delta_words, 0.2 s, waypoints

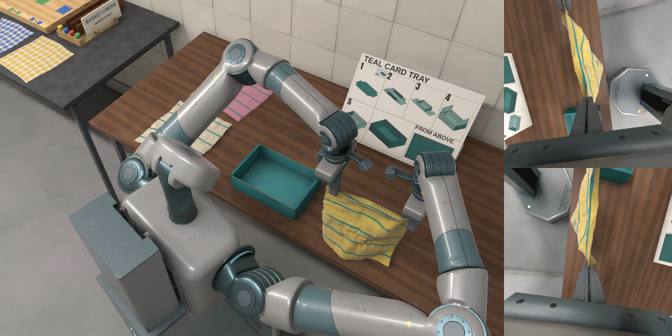R 376 1032 659, 6 99 9, 58 -11 81, 2. L 188 1022 770, 8 99 10, -58 12 -81, 2. Base. Camera 1257, -3 77 64, 100 4 0

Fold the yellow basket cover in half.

R right 19 down 23 away 24 tipnear 2 ccw 1 tipleft 1 open 3 L right 18 down 26 away 27 tipnear 1 tipleft 1 open 3 B500500500
